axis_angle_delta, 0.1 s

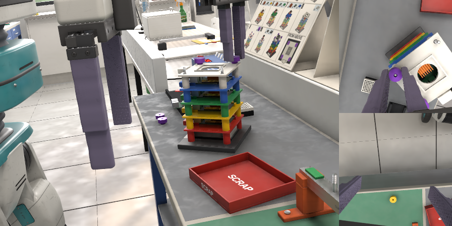R 403 -429 208, 0 0 -100, 0 100 0, 128. L 599 68 195, 0 0 -100, -79 -61 0, 24. Base. Camera 510 -901 379, -7 95 -30, 99 4 -11

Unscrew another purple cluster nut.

right position: 0.0 0.0 0.0
left position: 0.0 0.0 0.0; rotation: 0.00 0.00 -1.00 13.0; gripper: 3.9
base: 0.0 0.0 0.0
